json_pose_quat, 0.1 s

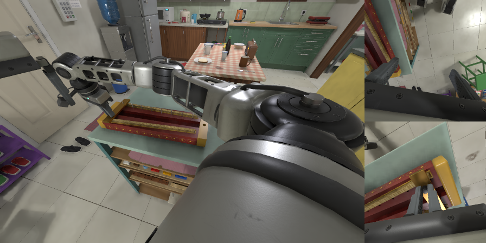R 587 -177 86, 4 -17 -98, 98 22 0, 12. L 427 -20 275, 0 0 -100, 0 100 0, 110. Base. Head -51 44. Camera 91 -63 428, 45 -55 -70, -77 -63 0
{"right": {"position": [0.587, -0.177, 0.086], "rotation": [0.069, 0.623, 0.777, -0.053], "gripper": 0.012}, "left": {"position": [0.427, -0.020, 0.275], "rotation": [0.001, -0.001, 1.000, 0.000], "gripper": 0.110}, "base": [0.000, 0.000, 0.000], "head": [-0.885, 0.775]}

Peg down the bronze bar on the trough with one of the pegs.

{"right": {"position": [0.587, -0.177, 0.085], "gripper": 0.023}, "left": {"position": [0.428, -0.021, 0.275]}}
